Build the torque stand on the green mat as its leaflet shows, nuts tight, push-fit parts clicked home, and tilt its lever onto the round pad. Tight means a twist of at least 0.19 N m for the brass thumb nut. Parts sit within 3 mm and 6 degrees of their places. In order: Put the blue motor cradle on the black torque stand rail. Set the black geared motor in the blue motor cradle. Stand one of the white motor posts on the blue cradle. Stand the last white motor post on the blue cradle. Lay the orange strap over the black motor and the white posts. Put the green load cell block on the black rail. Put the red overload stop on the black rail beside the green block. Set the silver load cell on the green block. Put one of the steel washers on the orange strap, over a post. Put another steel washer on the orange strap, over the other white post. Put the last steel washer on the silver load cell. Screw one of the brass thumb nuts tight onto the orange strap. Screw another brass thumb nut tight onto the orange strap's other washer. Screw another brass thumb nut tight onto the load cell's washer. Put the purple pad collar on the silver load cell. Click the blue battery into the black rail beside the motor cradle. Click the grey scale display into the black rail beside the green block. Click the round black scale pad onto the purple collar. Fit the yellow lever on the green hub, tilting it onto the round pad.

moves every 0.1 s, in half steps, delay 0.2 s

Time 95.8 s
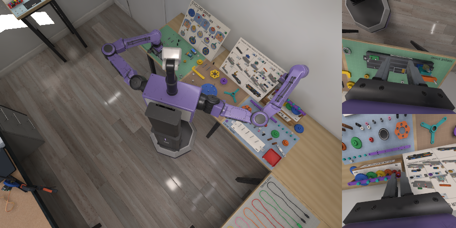C571 R666784397500600500433500575013e617762334 L453815489500600500434500575045e381756448

R453508648 L368502557
R439508643 L387502547
R430508640 L412502537
R420508633 L445500523
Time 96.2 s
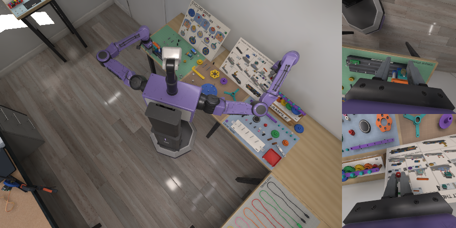C571 R659786417500600500433500575013e621769353 L435815497500600500434500575045e373761440

R413508628e495458566 Le497504492
R404508619 L487500505500500500500
R398508614
R392510614
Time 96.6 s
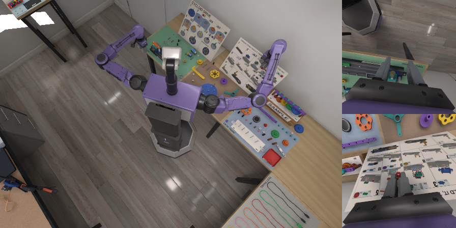C571 R644787440500600499433501575013e621766365 L428815499500600500434500575045e372762438

R391510610
R389512607e478494584
R389512605e471500590
R387510605e464500595
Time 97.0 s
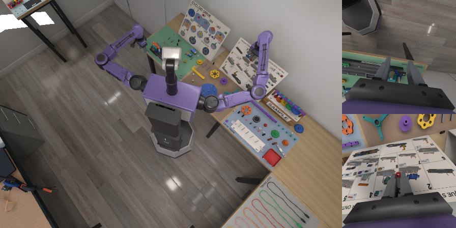C571 R629789455501600500433501575013e619762377 L428815499500600500434500575045e371762438

R385510603e458498596
R380510598e455494590
R376512592e449496589
R369512583e445494585
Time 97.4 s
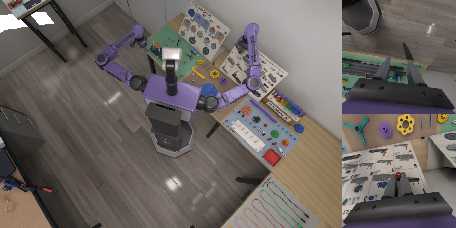C571 R609790473500600499433501575013e612762392 L428815500500600500434500575045e371763438

R372512572e446496575
R405508549
R445504527
hold
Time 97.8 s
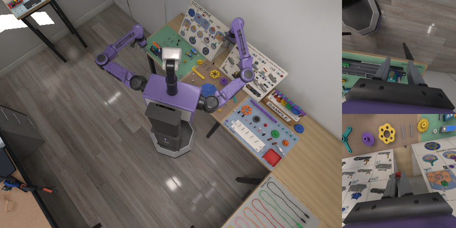C571 R591792484501600500433501575013e604761404 L428815500500600500434500575045e371763438

hold
hold
hold
hold
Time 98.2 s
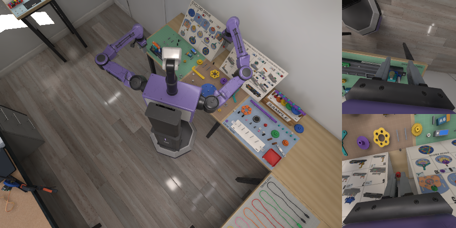C571 R589792485500600500433500575013e603761405 L428815499500600500434500575045e371762438

hold
R454502514
R409504527e462496540
R370508533e449496551 L500500500
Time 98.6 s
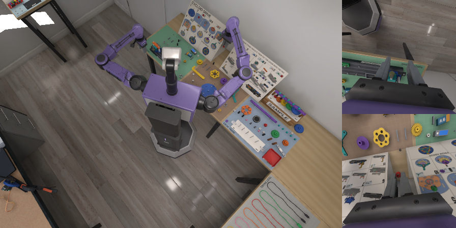C571 R586792486500600500433500575013e603761406 L428815499500600500434500575045e371762438

R354510532e442496553
R347510521e443494549
R346510511e441492546
R347508503e439494544
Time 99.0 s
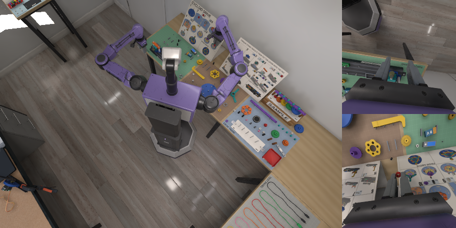C571 R564794490501600500433501575013e594760414 L428815500500600500434500575045e371763438

R345510499e438494540
R346508497e432492539
R344510494e426494539
R346508493e418492538
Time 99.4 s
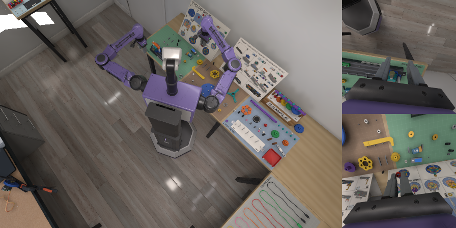C571 R539795490501600500433501575013e584759420 L428815499500600500434500575045e371762438

R346510493500500502500e410492535
R346510493e402494532
R346510493e395498530
R346508495e387496523
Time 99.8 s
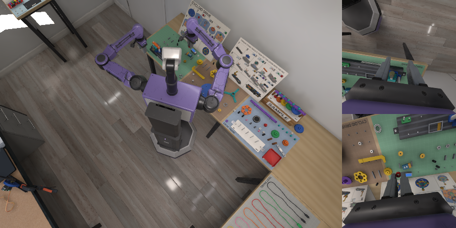C571 R515797489500600499433501575013e570757426 L428815499500600500434500575045e371763438

R348512495e380500516
R356534494e380510512
R370560495e391528505
R398594496e415546504
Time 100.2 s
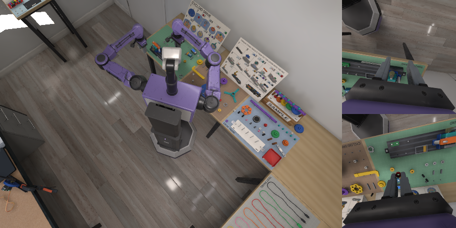C571 R491800489500600499433501575013e551757429 L428815499500600500434500575045e371763438

R426620497e441562502
R454636499e466568501
R472640499e476570500
R486624501e488562497
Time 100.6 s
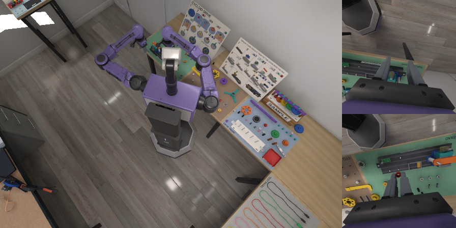C571 R479818488500600499434501575013e540765430 L428815499500600500434500575045e371763438

R492598499e494550495
R498564500
hold
hold
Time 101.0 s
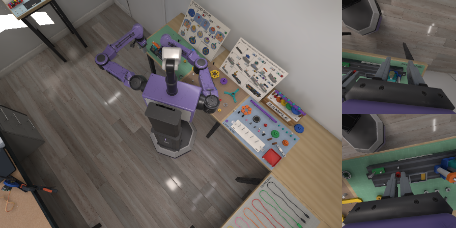C571 R478832488500600500433500575013e537774429 L428815500500600500434500575045e371762438

hold
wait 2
R500500498
R496502496
R494504495
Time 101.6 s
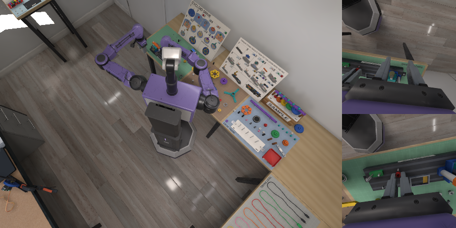C571 R478834488500600500433500575013e538775429 L428815499500600500434500575045e371762438

R493504493
R493506493
R494506495
R496508498
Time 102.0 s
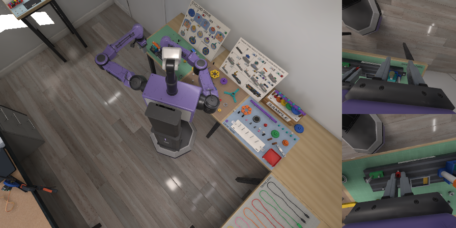C571 R477835487500600500433500575013e537775429 L428815499500600500434500575045e371762438

R498508498
R500508498
R500508500
R500508500
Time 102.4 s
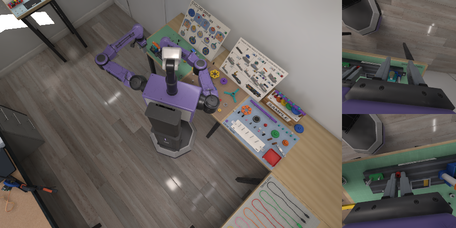C571 R476836487500600500433500575013e537775429 L428815499500600500434500575045e371762438

R500506500
R500506500
hold
hold
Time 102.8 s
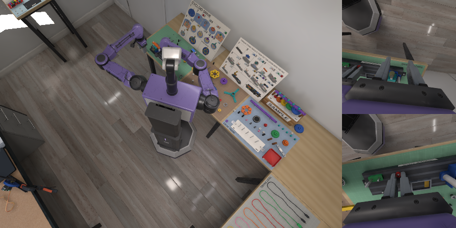C571 R476837487500600500433500575013e537776429 L428815499500600500434500575045e371762438

R500502500500500500510
R500502500500500500508
hold
hold
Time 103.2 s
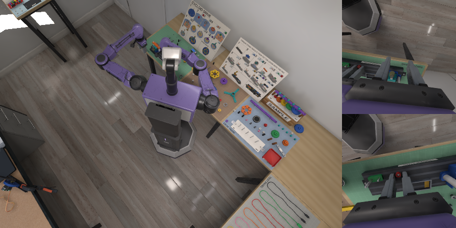C571 R476837487500600500433500575021e537776429 L428815499500600500434500575045e371762438

R500496498
R502478498
R504454498
R517422494500498500500e534464505
R534398485500496500500e553454509
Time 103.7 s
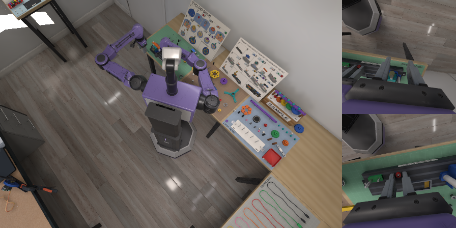C571 R476835487500600500433500575021e537774429 L428815499500600500434500575045e371762438

R565400470500492500500e596458506
R595420455500488500500e629460499
R618450443498484500500e648478489
R633474437498482500500e655488475
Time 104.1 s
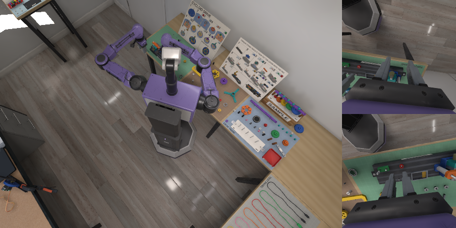C571 R484820483500600501431499572021e550768430 L428815499500600500434500575045e371763438

R637488433498480500500e652502463
R642496432498480500500e648506450
R642498430498480498500e641510440
R642500430496482498500e634510429
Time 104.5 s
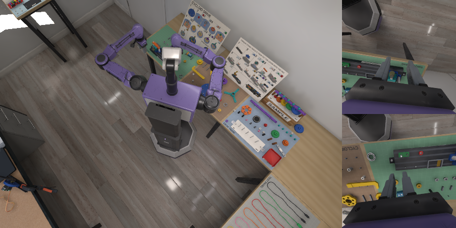C571 R502817475499600501425499566021e575767425 L428815500500600500434500575045e371762438

R642500432496482498500e625508418
R642500432496482500500e618506409
R640500432498480500500e608508400
R640500432498480500500e602512390
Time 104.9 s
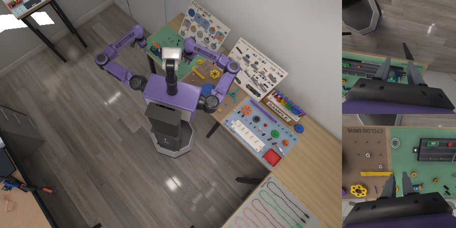C571 R524817464500600501418499558021e595768413 L428815499500600500434500575045e371763438

R640500432498480498500e592512383
R642500430498482498503e581514375
R640500430498482498500e571512368
R640500430498480498500e560506365
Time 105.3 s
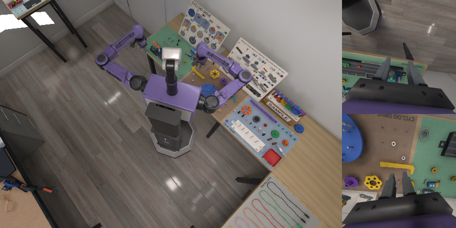C571 R546816454499600501413499549023e611771395 L428815499500600500434500575045e371763438

R640500428498480498500e548500362
R638500427498480500500e539496355
R638500425498482500500e524496358
R636500423498482500500
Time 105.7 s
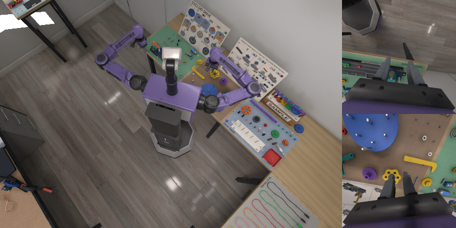C571 R571816442500600501408499538024e620771374 L428815499500600500434500575045e371763438

R635500419498480498500
R633500415498480498500
R628500408498480498500
R616500409498482500500
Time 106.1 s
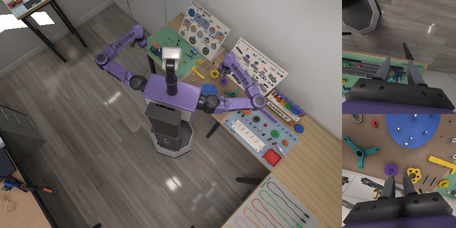C571 R589816432499600501405499530024e621769351 L428815499500600500434500575045e371762438

R583500430
R548500459498492500500
hold
R507500495
